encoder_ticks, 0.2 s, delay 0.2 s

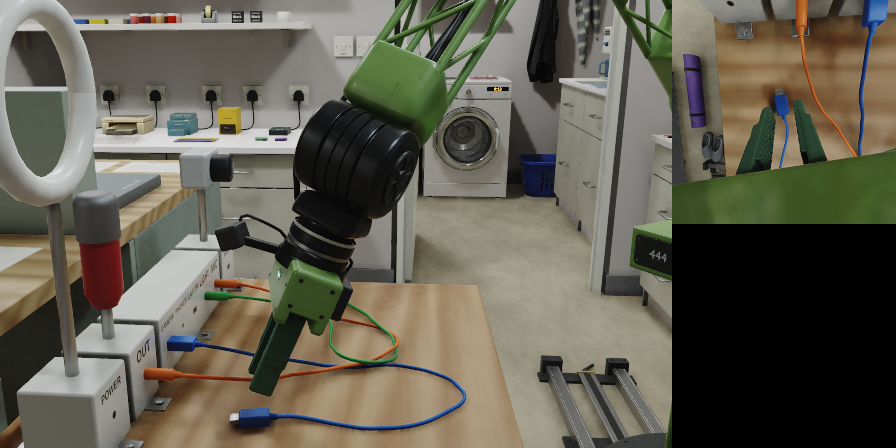R joints -11 47 89 -29 25 55, 1023 144 39, 38 -13 -91, -32 -95 0, 25. Torso joints 550. Camera 1234 729 369, -44 -86 -26, -89 45 -1
1918,2587,3066,1719,2332,2670,25,550

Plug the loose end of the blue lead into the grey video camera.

1914,2609,3055,1690,2334,2731,25,550
